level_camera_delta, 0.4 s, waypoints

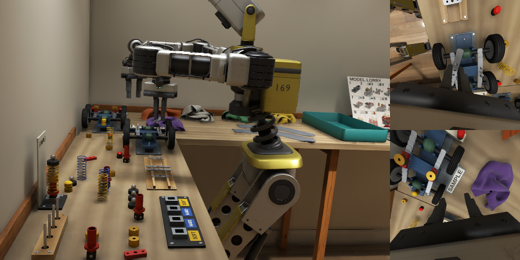R -252 234 1758, 0 100 0, 63 0 77, 44. L -109 262 1428, 1 100 0, -97 1 22, 13. Base. Camera 384, 1 21 98, 100 -7 0

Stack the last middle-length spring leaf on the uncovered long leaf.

R500500500 L498508546500458501487 B500500500
